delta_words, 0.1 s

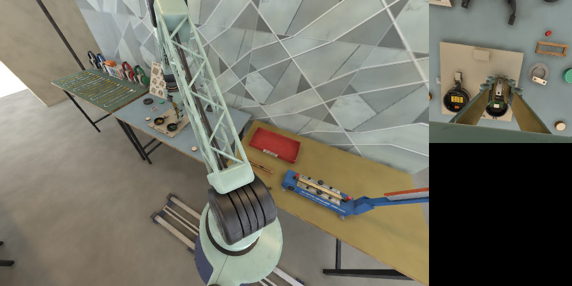R -283 730 923, 0 100 0, 85 0 -52, 15. Base. Camera 792, 0 75 66, 100 0 0

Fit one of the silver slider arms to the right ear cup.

R down 9 tipaway 0 close 4 B500500500
